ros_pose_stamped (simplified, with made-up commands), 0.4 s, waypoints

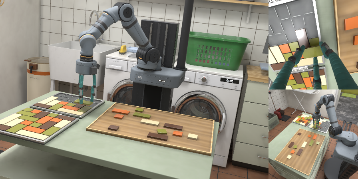R 505 -208 64, 0 0 -100, -51 86 0, 58. Camera 1891 456 573, -92 -27 -27, -31 95 9
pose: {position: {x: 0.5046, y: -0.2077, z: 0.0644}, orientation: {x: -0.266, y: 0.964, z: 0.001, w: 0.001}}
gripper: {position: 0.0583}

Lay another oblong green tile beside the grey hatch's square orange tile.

pose: {position: {x: 0.4623, y: -0.3024, z: 0.0607}, orientation: {x: -0.262, y: 0.965, z: 0.001, w: 0.001}}
gripper: {position: 0.0488}
